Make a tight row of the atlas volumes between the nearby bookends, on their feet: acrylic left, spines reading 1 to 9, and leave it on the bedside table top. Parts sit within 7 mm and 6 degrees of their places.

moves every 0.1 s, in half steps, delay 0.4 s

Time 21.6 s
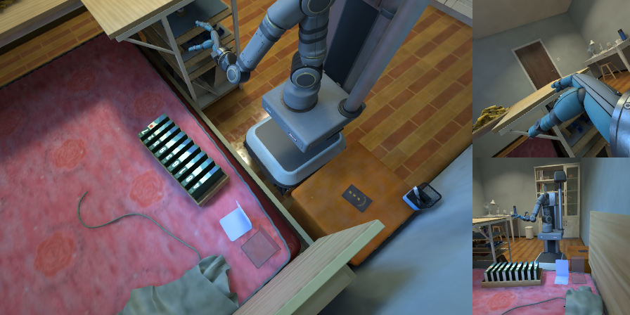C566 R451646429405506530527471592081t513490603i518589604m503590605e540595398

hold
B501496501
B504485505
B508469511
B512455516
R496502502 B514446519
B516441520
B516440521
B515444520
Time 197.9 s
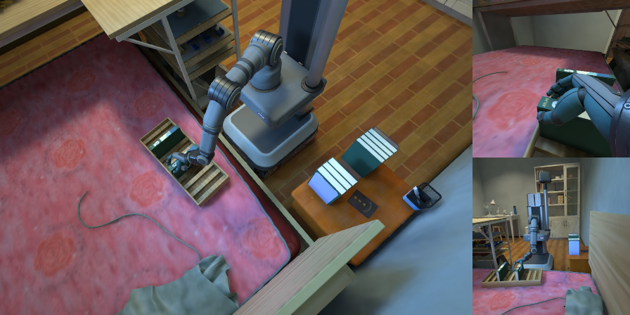C566 R404752346442570458436492576036t512515604i518563605m503563605e478654372

R499500502
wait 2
R500500500500506500500t500503500i500497500m500498500
R500498500498510499500t500505500i500495500m500496500
R498498499498512499500i500495500m500496500
R498498499498508499500t500504500i500494500m500496500
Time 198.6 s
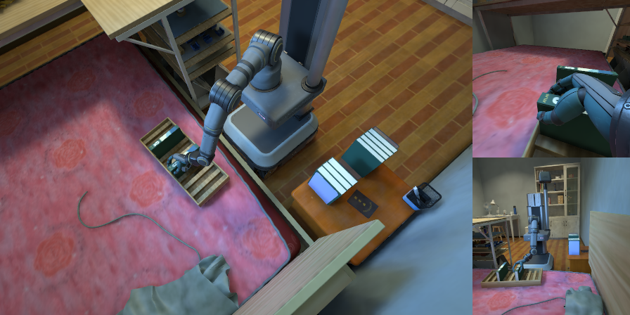C566 R404753346443570458435493576036t512515604i518563605m503563605e479655371

Rt500503500i500494500m500495500
Rt501500500i500499500m500501500
R500500500498500499500t501510498i500494498m500498499
R499498502498498499500t502521494i499488496m500495498
R502492504t503526491i499483494m500491497
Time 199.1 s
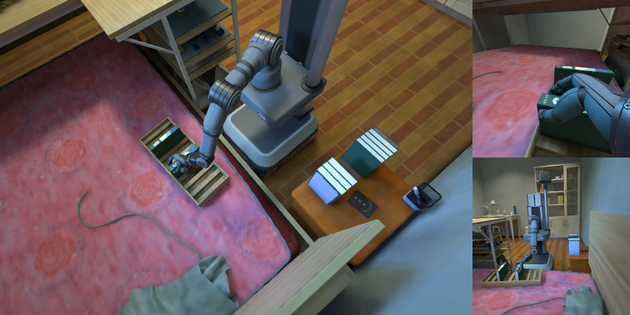C566 R404753346440570461440494580026t512520604i518557606m504559605e478656371

R507480509497498501500
R519456519495500504500t503525491i499481494m500490497
R528432526490500508500
R535410530491500511500
R537396532491500511500
R532380528492500509500
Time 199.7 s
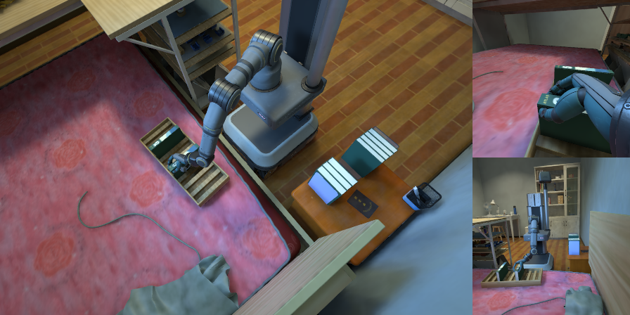C566 R405752347441570459439495579023t512522604i517557605m503558605e479653371

R528366524492502509500
R523358523493502508500
R523352521495502509500
R522356522495500509500
R521364520495500509500
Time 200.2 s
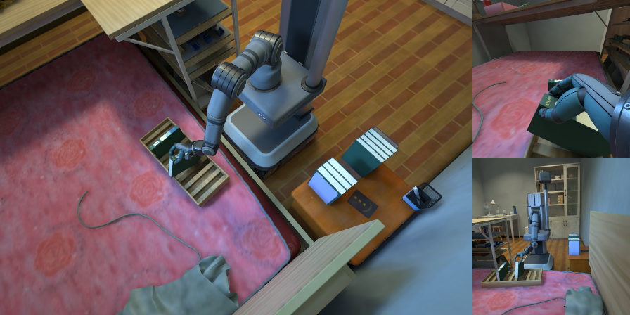C566 R412732353437563455439496579023t512522604i516556605m503557605e486632374

R517392515
R510422511
R506458506499500502500
R501480503
hold
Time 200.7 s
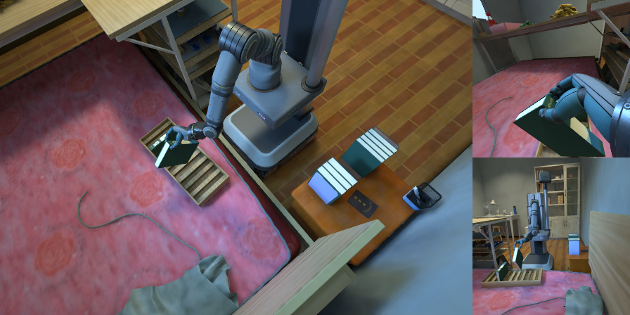C566 R417703357433557452439496579022t512521604i516556606m503557605e495610388

hold
hold
hold
R513492494499498502500
R530486485499492502500
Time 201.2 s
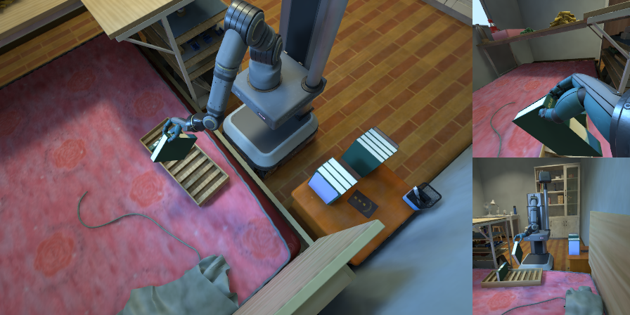C566 R417696358433556452440496580023t512521604i516556606m503557605e496607391

R560474470499484502500
R582464456501476503500
R603460445501472503500
R613456440502468504500
R620456436503466502500
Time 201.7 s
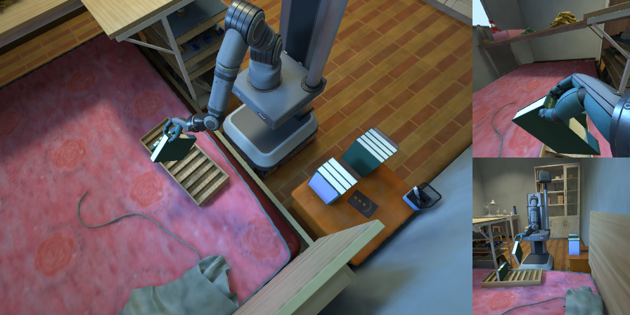C566 R420694356434556450438496578023t511521604i516556606m503557605e498606392

R620456436502466504500
R620458436502466504500
R620460439501466503500
R622460440501464503500
R624460444501464503500
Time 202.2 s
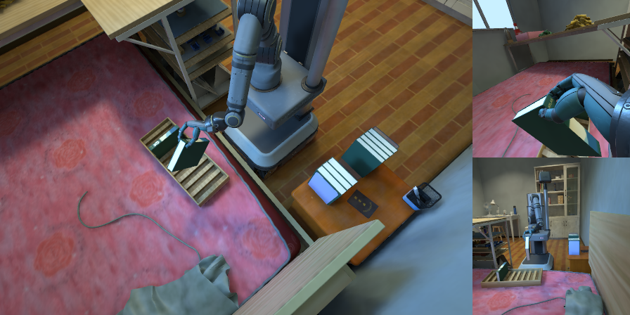C566 R443686344444555438423493563023t512521604i516556606m503557605e507600400

R626460449502464504500
R627462455502464504500
R629464463502464504500t503526490m501493497
R631464469501464503500
R633464477502464504500
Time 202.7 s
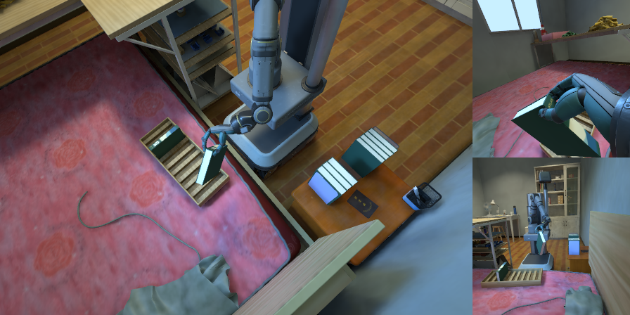C566 R469678331460555426410491542023t512521604i516556606m503557605e513597407

R635466481503464502500
R637468486503466502500
R639468490501466503500
R639470494501466503500
R639472497501466503500
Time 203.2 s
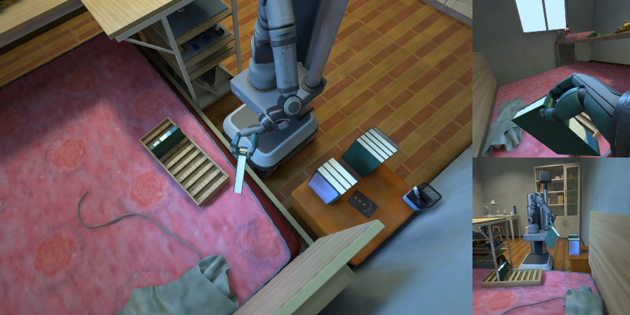C566 R497671324479555419402487517023t512522604i516556606m504557605e517596412

R637474501502468504500
R638474503501468503500
R637476505501470503500
R638476508502470501500
R638478511502472501500
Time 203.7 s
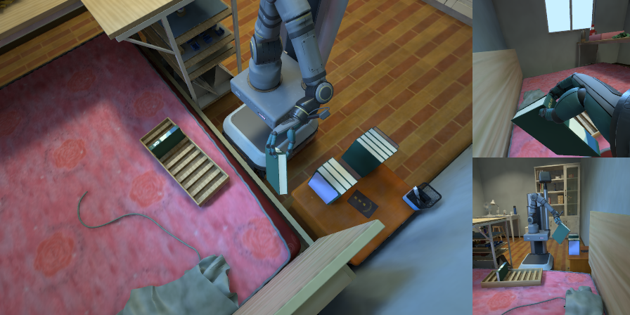C566 R527665322497556417401485493023t512522604i516556606m504557605e520596414

R639480513502472501500
R640482516501474503500e537516473
R639484518501474503500e544518470
R639484520501476503500e549522469
R638486522502478501500
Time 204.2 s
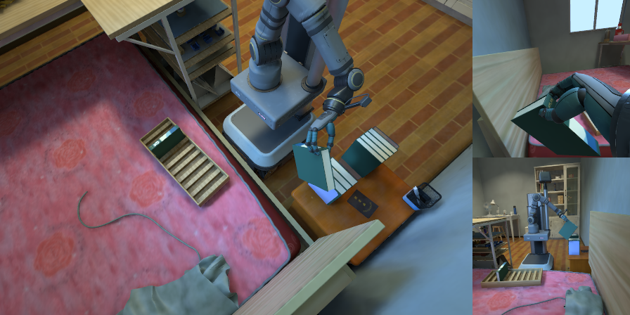C566 R557661323514558419405484472023t512522604i516556606m504557605e525597410

R634492522502480501500
R626502519502480501500
R604526513500484500500
R579552505500488500500
R549584492
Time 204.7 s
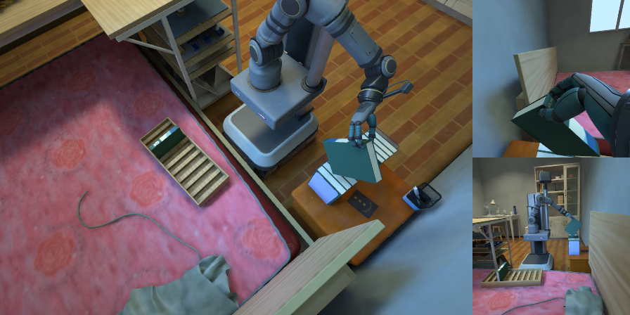C566 R587659327526559423412482457022t512522604i516556606m504557605e535602403

R528604484
R517618480
R513622482
R511620481
R511616481
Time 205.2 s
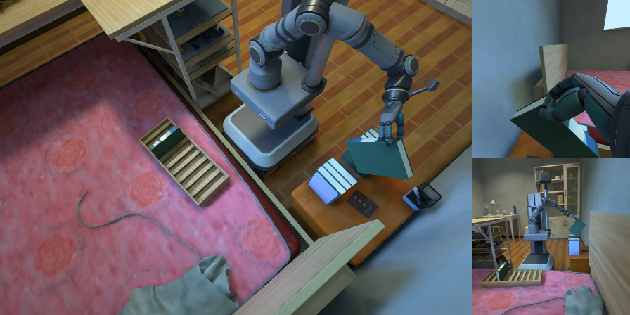C566 R606668328532560426416482449022t512522604i516556606m504557605e546612395

R510602483
R508584486
R505558491
R503536495
R499518497
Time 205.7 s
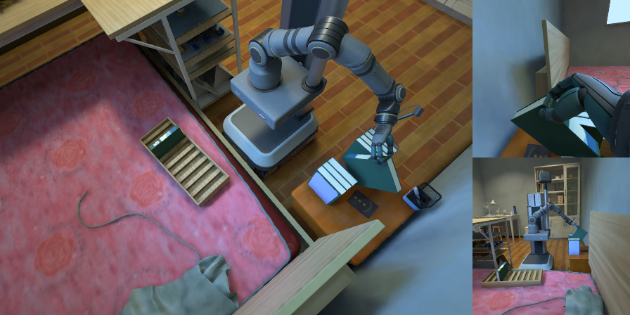C566 R610694324532560426416482449022t512522604i516556606m504557605e556627387

hold
hold
hold
hold
hold
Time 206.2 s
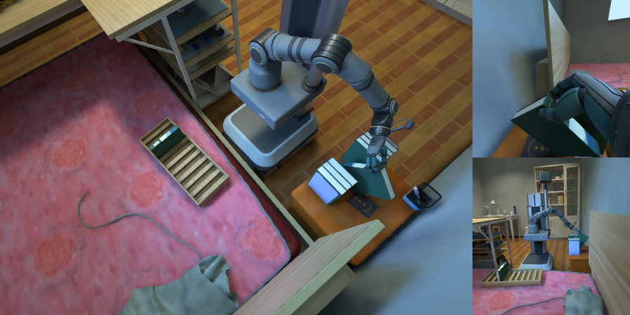C566 R611705322532560426416482449022t512522604i516556606m504557605e558634386

hold
R496494502
hold
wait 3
R491500499498500503500
R483506497
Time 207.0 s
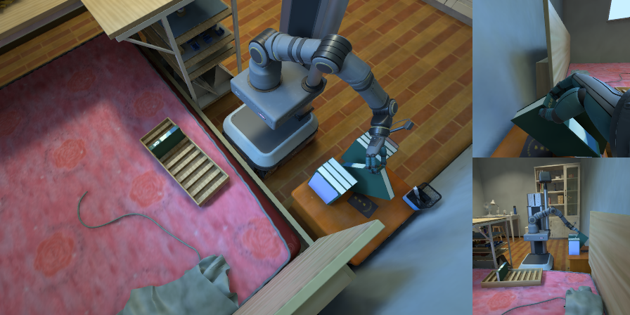C566 R611705322532560427416482449022t512522604i516556606m504557605e558633386

R473512495497500505500
R468514495496500507500
R472516497
R476516497497500505500t502526490i501482493m499493498
R483516497
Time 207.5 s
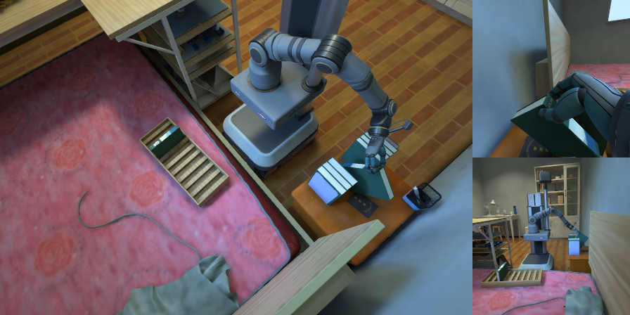C566 R609706322532559426416481449023t512522604i516556606m504557605e558633385

R488514500
R488512509
R483510520497500501500
R473506537
R465504551t500525490
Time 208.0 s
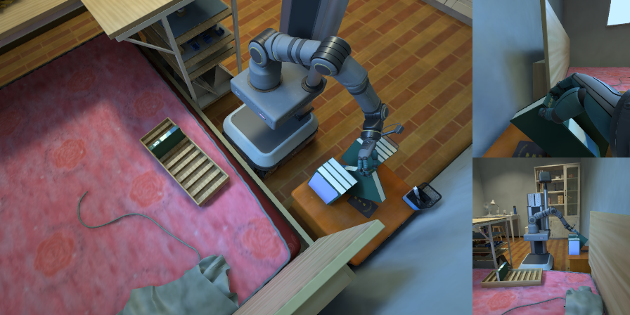C566 R605710321530559425417477449022t513522604i517557606m502557605e558635384

R459508561499500502500
R454512561500500504500
R453520558
R453524556500502504500e508494514
R453530556t498525491e510502511
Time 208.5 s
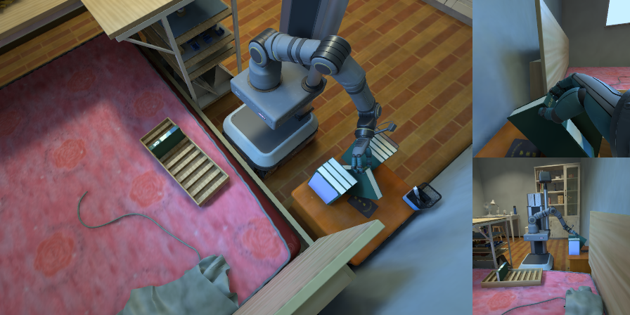C566 R600712327530558424417477449022t514522604i517557606m502557605e557632386

R452532553
R458532547499502502500
R466530538
R477520523
hold
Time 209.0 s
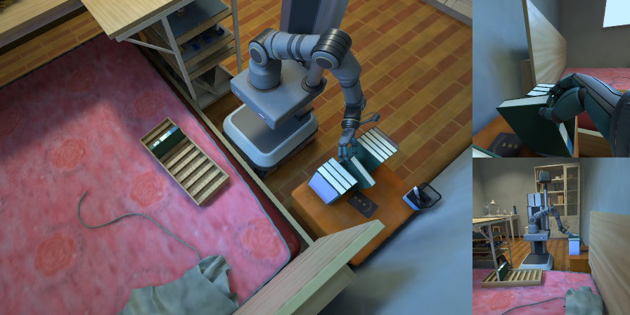C566 R591716340529558424418475449022t514522604i517557605m502558605e558630388

hold
R497500501
hold
R499500502501500503500t497525491m501493497
hold
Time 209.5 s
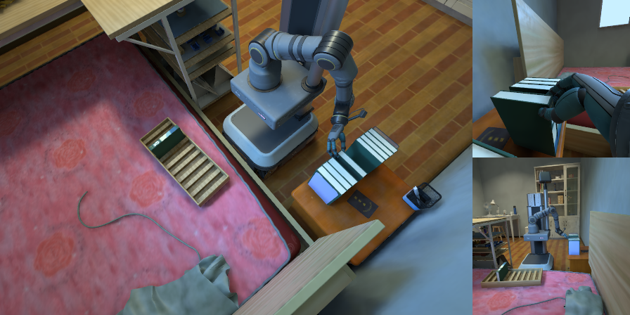C566 R585721346528558423417475450023t514522604i517557605m502557605e559632388

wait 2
R499500502500502500500t498513497i500491498m501496499
R501500503500504500500t500501500i500500501m499500500
R501500505498508499500t500499500i500501500m500501500
R500498507498514499500t500499500i500501500m500502500
R497494510496526495500t500498499i500502499m500502499
R494488510494534494500t500498500i500502500m500503500
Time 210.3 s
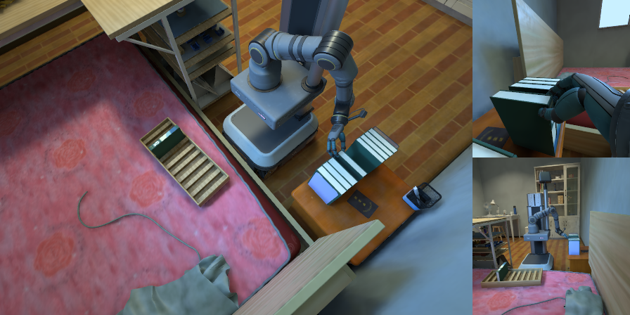C566 R585721346527558423417474451024t513521604i518558606m502558606e560633388

R487488506496532495500t500497500i500504500
R482490499497524498500i500502500
R476494490t499499500m501501500
R475492487m501500500
R479476497
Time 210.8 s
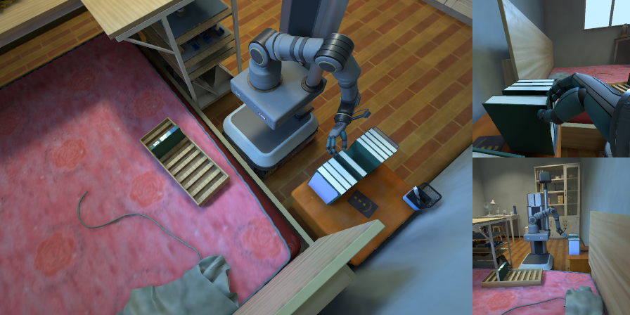C566 R584720348515555418409476466031t514518604i518561606m502561605e561635388

R483458509
R477446514501502498500
R464448509501506498500
R433464490501510498500
R404484470499514497500
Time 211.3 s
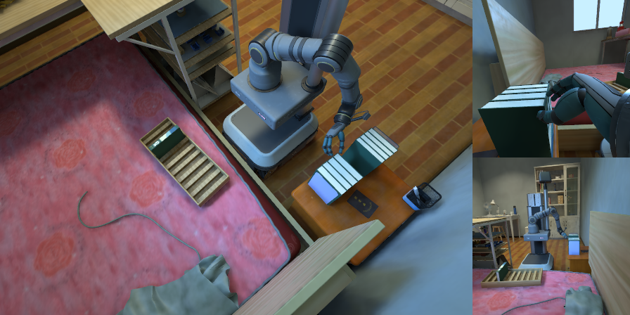C566 R580716347511555417407475472033t513517604i518562606m503562606e559632387

R378500455499518497500
R368508449500520496500
R362510450502522497500
R361512452502524497500
R360514453502524497500
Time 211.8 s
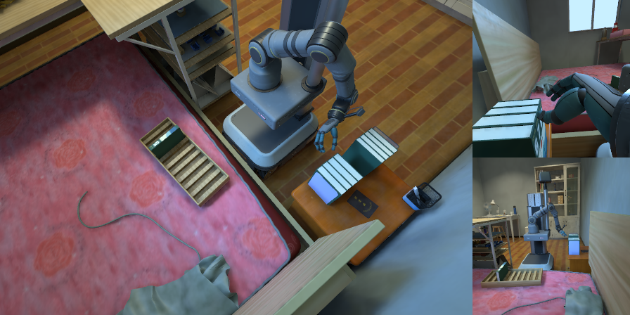C566 R566710344506555417405477478033t513517604i518562606m503562606e551623386

R362516454502526497500
R360516458503526495500
R359516462503526495500
R358516469501526494500
R358516473500526496500
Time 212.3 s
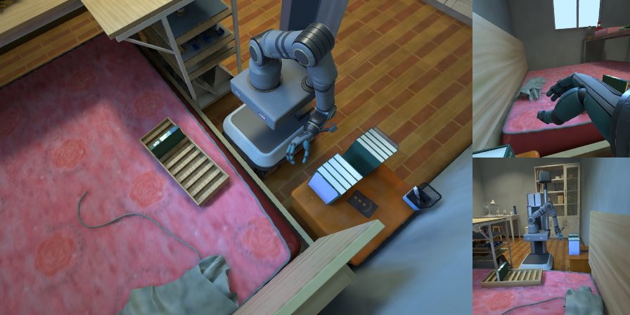C566 R537713333494556417402480493033t513517604i518562606m503562606e540621381

R357516482500526496500
R356516488502526497500
R356518500503526495500
R355518509503526495500e452506487
R358518520503526495500
